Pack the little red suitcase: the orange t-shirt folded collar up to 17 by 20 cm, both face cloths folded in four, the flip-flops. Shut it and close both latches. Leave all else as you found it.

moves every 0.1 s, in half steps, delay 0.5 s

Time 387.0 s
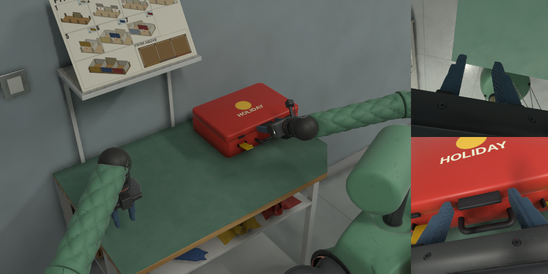C535 R553767647450543575583500555078e706727616 L436758513500600500583500556037e421725390

R517486477
R518484476
R517486477
hold
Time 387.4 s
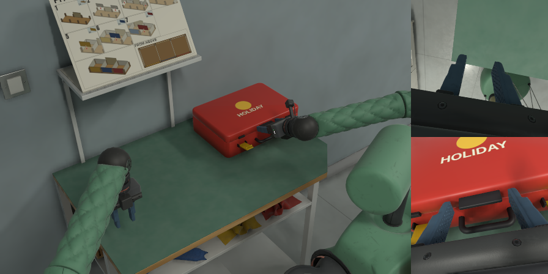C535 R554767646450543575583500555078e706726616 L436758513500600500583500556037e421725390

R505496494
hold
hold
R504496498500500500497 L517494514500506500500
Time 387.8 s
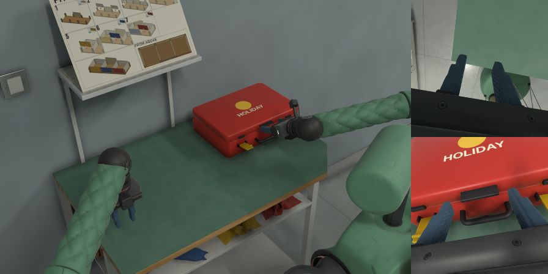C535 R557765643450543575583500555078e708726615 L436758513500600500583500556037e421725390

R507496498498500499493 L535492533501512498503
R513498498 L554492557504518498500
R515500497498500499495 L568492571505524497506e485480582
R517500496498500499500 L573490578505528497500e488474592
R515500494498500499496e503494497 L575488579505528497503
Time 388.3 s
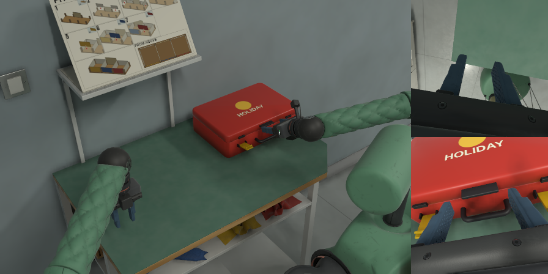C535 R557764641450543575583500555078e709726614 L436758513500600500583500555037e421725390

R516500493496500499500 L573490581505526497500
R517498496496500499495 L572490579507526495503
R518500497 L572492579507528495500
R518502497498500499495 L569494579505528497503e501488601
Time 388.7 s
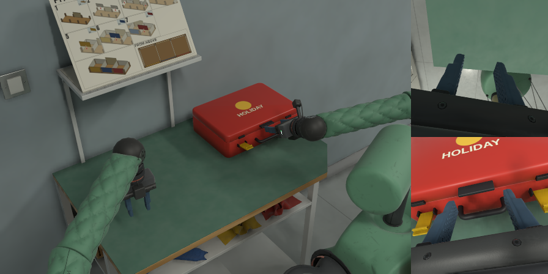C535 R560764641451544575583499555066e712726613 L449757528502600503591497540043e418721405

R517500499498500499500 L568492581505526497500e506486602
R517500499497500497495 L569494582505526497503e509492604
R517502499 L566496580505526497500e513496603
R517500499498500499495 L568496581507528495503e517498604
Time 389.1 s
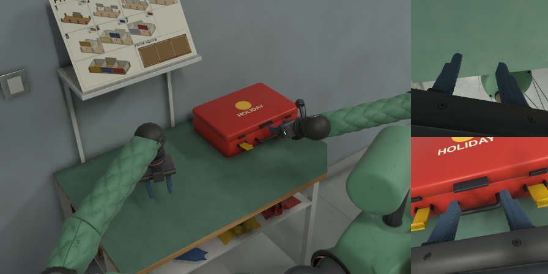C535 R563765640451546574583500555057e715725611 L464756545506600506597493522049e417718424

R517502501498500499500 L565494581508526496500e519500598
R517500501497500497495 L565494581508526496504e524504602
R516500500 L565494581508528496500e528504603
R516500500498500499494 L564498583508530496503e529508598
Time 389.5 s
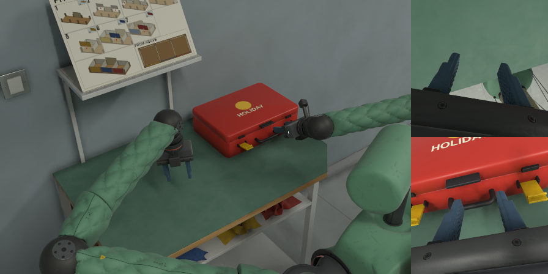C535 R566766640452548573583500555047e718725610 L478755562510599507599490502055e419715445

R517502504498500499500 L562498581510530498500e534510597
R519502506497500497494 L562498581511532499503e536512594
R520504504 L562498581513532500500e540514595
R520504504498500499493 L561498583513532498503e541516590
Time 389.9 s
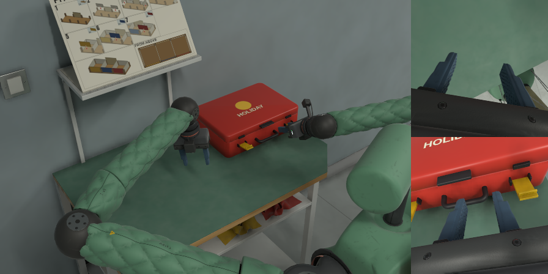C535 R569767641452550572583500555037e720726608 L490754577513599509598488485062e422714459

R522506505498500499500 L561498586513532498500e546518591
R522508508497500497494 L560500587511532499503e550518590
R522508508 L558500586513530500500e553520586
R522508508498500499496 L560500587514532499503e557522588
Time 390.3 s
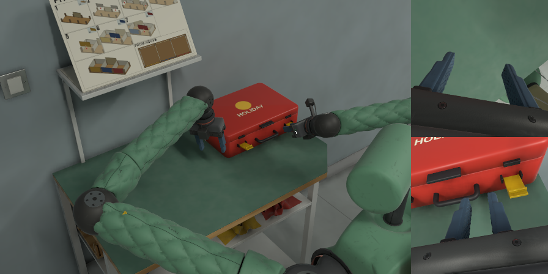C535 R574768642453552571583500555025e725727605 L505754598517598513591489459068e430715483

R522510508498500499500 L555500586513532498500e558526583
R520512507497500497497 L553500586513532498503e562522581
R518512507 L548502588513530498500
R515512507498500499500 L546502588511528499500
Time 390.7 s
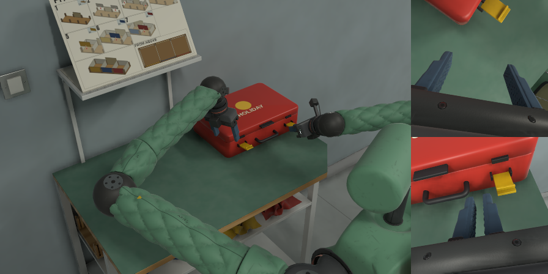C535 R578770644454554570583500555012e728727603 L516755614521597515580492441074e437717496

R515516507498500499500 L540506592508518499500
R512518508 L536508591e583514578
R509522508498500499500 L530514594e590510576
R506526508 L525516594502500501500e597510574
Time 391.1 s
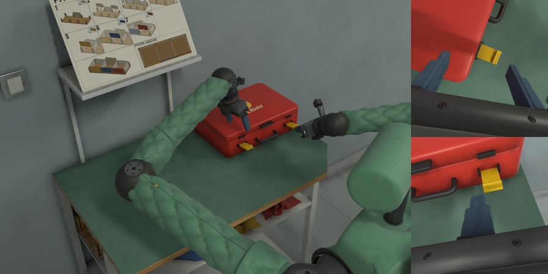C535 R582773646454556569583500555000e732729601 L527756633526595518564496424080e449720512

R505524507498500499500 L518516578
R505516504 L510510556
L502502525
R500498497
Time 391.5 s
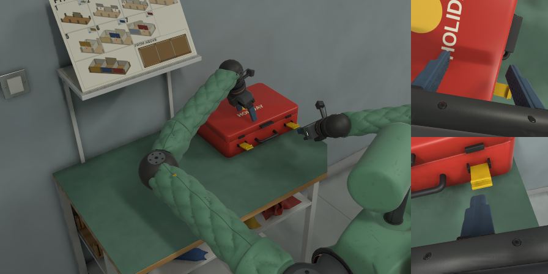C535 R585778649455557569583499555000e735731599 L537758655529594518555499417080e467723531

hold
hold
hold
hold
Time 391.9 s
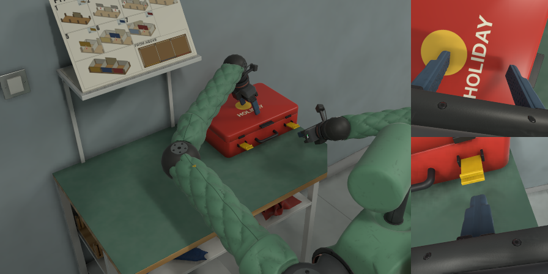C535 R586782650455557568583500555000e735732599 L540761668529594518555499417080e478724539

L497498497
R497496497
hold
L498496496
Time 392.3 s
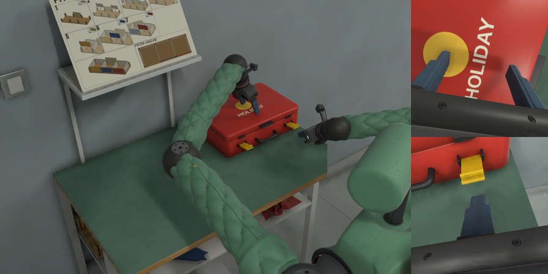C535 R586782650455557568583499555000e735732599 L540761668529594519555500417080e479724539

hold
hold
R495496503 L500500497
R490494512 L500506497
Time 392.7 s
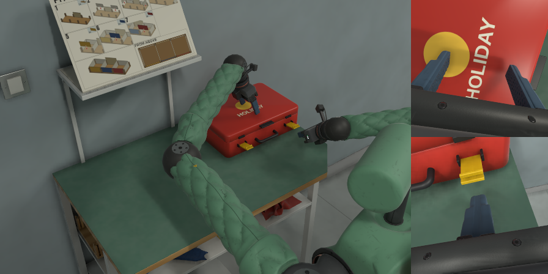C535 R586782650455557568583499555000e735732599 L539761668529594519555500417080e479724539

R486492517 L500510497
R486490517 L500508497
R488480514 L500506497
R492472509500500500500 L500508497
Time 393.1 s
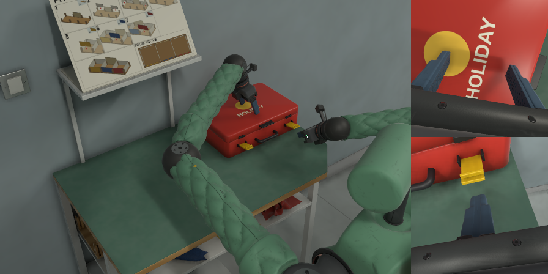C535 R586782650455557568583499555000e735732599 L539761668528594519555500417080e479724539

R495472503 L501512498
R495476503e492488506 L501514498
R495476506 L503516497
R494476508
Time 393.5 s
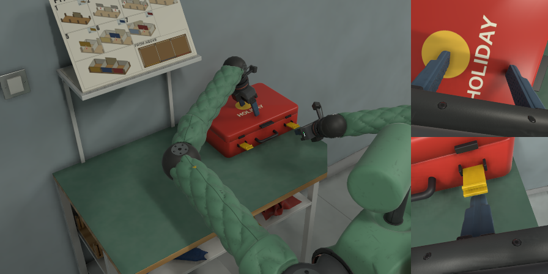C535 R583781655455558568583500555000e732731601 L539763668528594519555500417080e478725539

R492480509
R491480511
R490482512
R490484512
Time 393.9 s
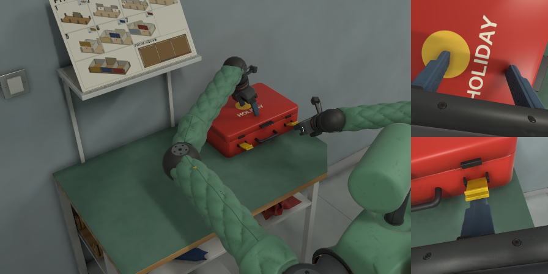C535 R582776656455558568583500555000e731730602 L539763668528594519555500417080e479726539

R491488511
R492490509
R492492509
R492492509
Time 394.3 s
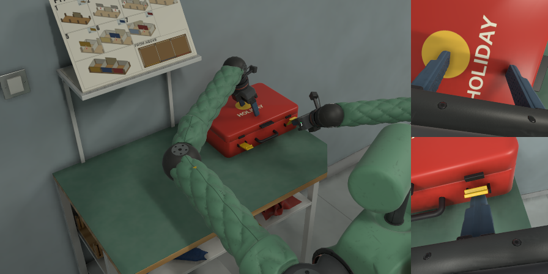C535 R581772658455558568583500555000e729728603 L539763668529594519555500417080e479726539

R494494508
R492494509
hold
hold
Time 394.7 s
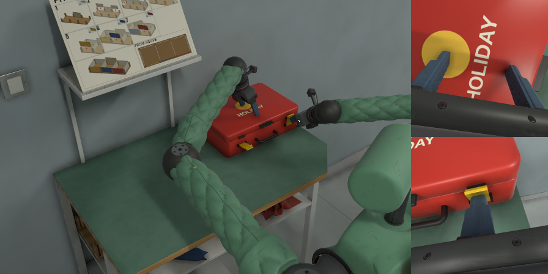C535 R579771661455558568583500555000e728727604 L539763668529594519555500417080e479726539

hold
R492496509
R491496513
R490496515
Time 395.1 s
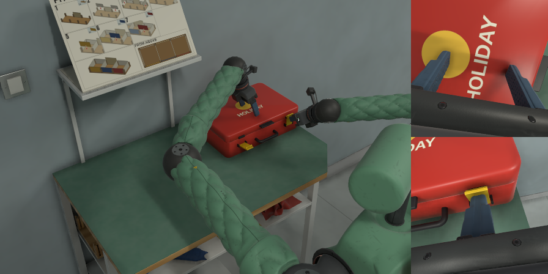C535 R579771661455558568583500555000e727727604 L539763668528594519555500417080e479726539

hold
R492496509
hold
R494496508
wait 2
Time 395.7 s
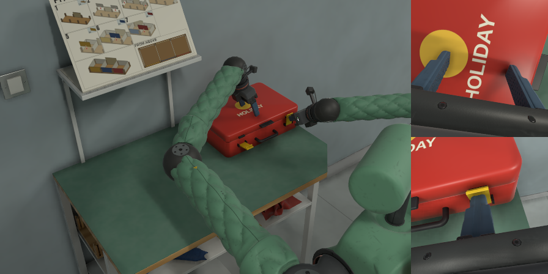C535 R578771662455558568583500555000e727727605 L539763668528594519555500417080e479726539

hold
L503520500
R494494508 L504524501
L504530501
L506534502
R492498509
R490498512
R490498515 L504536501
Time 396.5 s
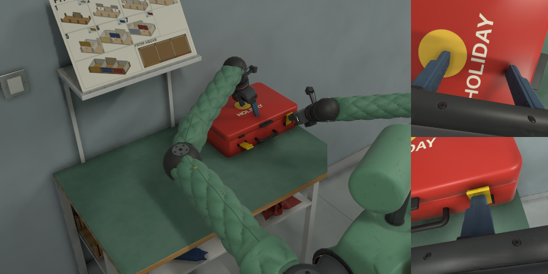C535 R578770662455558568583500555000e726727605 L539763668528594519555500417080e479726540

R490498515
hold
R492498509
hold
